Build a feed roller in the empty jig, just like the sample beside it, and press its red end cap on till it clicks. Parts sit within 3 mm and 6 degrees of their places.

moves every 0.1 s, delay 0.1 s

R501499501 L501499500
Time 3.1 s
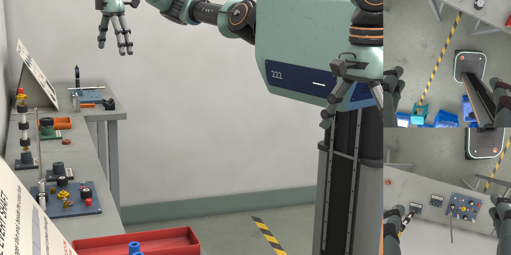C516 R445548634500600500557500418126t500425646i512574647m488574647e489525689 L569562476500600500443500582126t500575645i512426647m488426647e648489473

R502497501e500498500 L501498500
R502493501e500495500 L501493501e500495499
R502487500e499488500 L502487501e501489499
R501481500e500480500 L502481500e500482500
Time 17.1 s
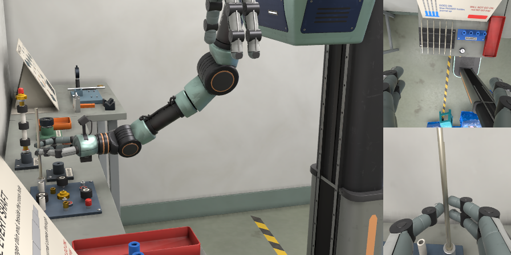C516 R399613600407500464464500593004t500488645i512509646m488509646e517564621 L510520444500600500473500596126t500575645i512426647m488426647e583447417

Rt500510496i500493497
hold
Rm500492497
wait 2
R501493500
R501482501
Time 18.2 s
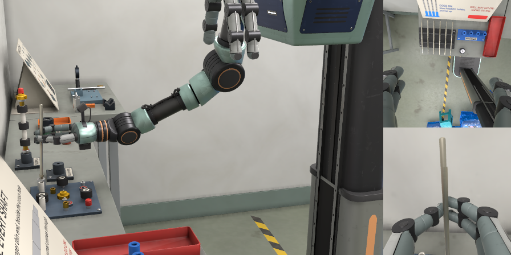C516 R399603601407500464464500593000t500489645i512504644m488505645e522563626 L509520444500600500473500596126t500575645i512426647m488426647e583447417

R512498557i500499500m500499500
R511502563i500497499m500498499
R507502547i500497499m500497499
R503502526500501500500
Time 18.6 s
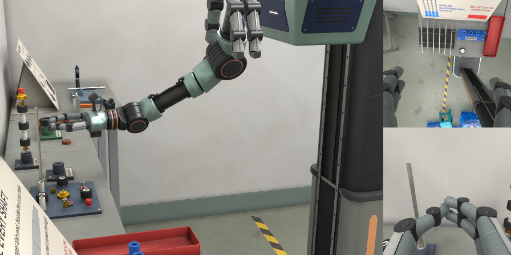C516 R403602623407500464464500593000t500495643i512504645m488504644e523557638 L510520445500600500473500596126t500575645i512426647m488426647e583447416

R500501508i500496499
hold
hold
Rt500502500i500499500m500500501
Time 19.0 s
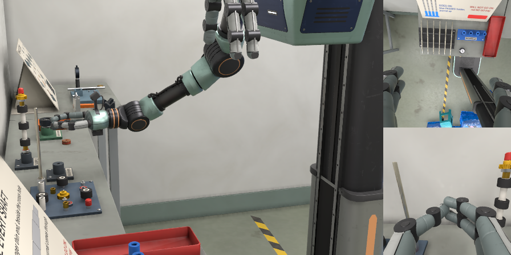C516 R403602627407500464464500593000t500495643i512503645m488503644e522556641 L509520444500600500473500596126t500575645i512426647m488426647e583446417

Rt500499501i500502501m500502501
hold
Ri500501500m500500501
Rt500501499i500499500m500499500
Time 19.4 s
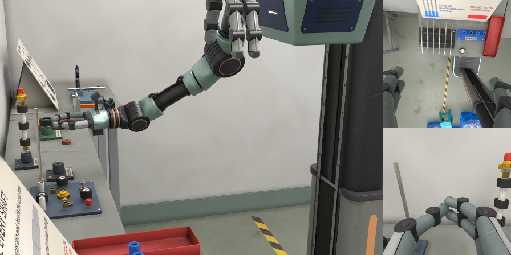C516 R404602627406500465465500594000t500494644i512504646m488505645e522556641 L510520445500600500473500596126t500575645i512426647m488426647e583447417

R501499499t500504498i500497499m500497499
R503501493t500501499i500501500m500500499
R504504485t500493501i500509501m500508501
R506509474t500486501i500515501m500515501
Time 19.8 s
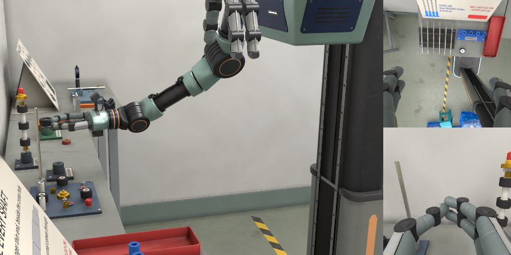C516 R404603625406500465465500594000t500494644i512504645m488504645e523556640 L510520444500600500473500596126t500575645i512426647m488426647e583447417

R507512465t500486501i500514501m500515501
R508514460
R507514461
R506511468i500502500
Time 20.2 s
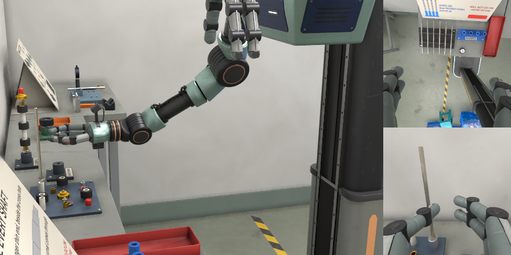C516 R406608611406500465465500594022t500480645i512519646m488519646e525561632 L510520444500600500473500596126t500575645i512426647m488426647e583446417

R505508477
R504503489
hold
hold
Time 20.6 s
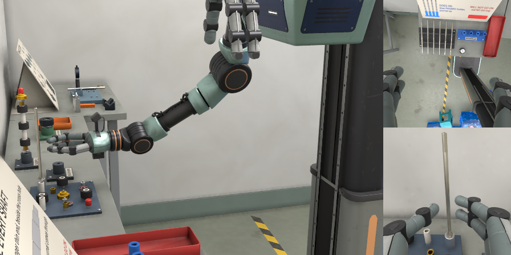C516 R407611602406500465465500594024t500479645i512520646m488520646e526564625 L510520444500600500473500596126t500575645i512426647m488426647e583447417

hold
hold
hold
R492501497
R484503494t500503499i500497499m500497499
